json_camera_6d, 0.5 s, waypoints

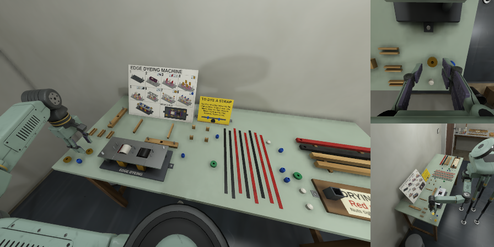R -469 98 599, 1 72 69, -20 68 -71, 46. Base. Camera 552, 0 -72 -70
{"arm": {"position": [-0.469, 0.098, 0.599], "rotation": [0.980, 0.132, -0.148, -0.199, 0.680, -0.706], "gripper": 0.046}, "base": [0.000, 0.000, 0.000]}

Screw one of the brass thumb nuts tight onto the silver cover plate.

{"arm": {"position": [-0.470, 0.129, 0.628], "rotation": [0.980, 0.139, -0.143, -0.199, 0.681, -0.704], "gripper": 0.046}, "base": [0.000, 0.000, 0.000]}
